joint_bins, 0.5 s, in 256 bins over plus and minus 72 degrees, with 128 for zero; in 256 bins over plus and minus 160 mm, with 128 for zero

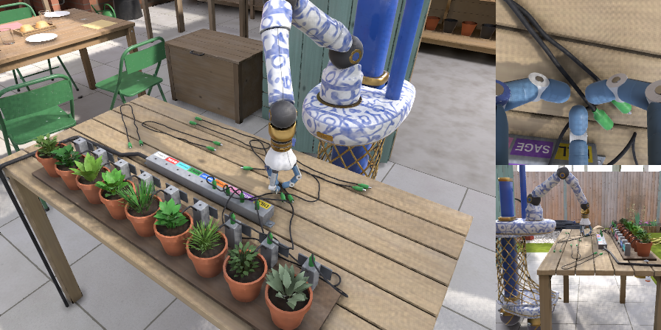R joints 28 49 38 114 128 -36 155, 477 22 19, 0 0 -100, 33 95 0, 16, tips 0 -17 132, 14 8 132, -14 8 132. Torso joints 559. Base. Camera 1229 480 736, -64 -49 -58, -60 80 -1

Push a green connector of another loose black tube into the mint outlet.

125 131 127 125 127 128 129 36 128 128 128 128 128 128 128 128 128 128 128 128 128
